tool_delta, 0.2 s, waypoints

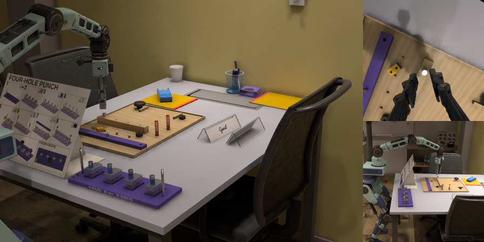R -332 663 2067, -1 100 -1, -11 1 99, 28. Base. Camera 762, -1 34 94, 100 2 0

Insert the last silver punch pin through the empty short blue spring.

R498501515499499500500 B500500500
